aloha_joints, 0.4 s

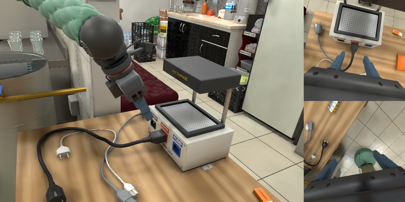R joints 98 18 -82 108 -80 97 -89, 629 126 285, 0 0 -100, 0 -100 0, 110. L joints 119 69 -127 107 69 -71 79, 791 560 152, 37 29 -88, 61 -79 -1, 56. Torso joints 604. Camera 919 49 435, -18 88 -44, 97 23 5
[2.082, 1.199, -2.220, 1.860, 1.196, -1.239, 1.376, 0.51, 1.703, 0.311, -1.431, 1.882, -1.403, 1.701, -1.550, 1.00, 0.604]

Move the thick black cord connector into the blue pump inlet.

[1.991, 1.211, -2.138, 1.854, 1.125, -1.246, 1.424, 0.51, 1.702, 0.311, -1.431, 1.883, -1.403, 1.701, -1.550, 1.00, 0.604]
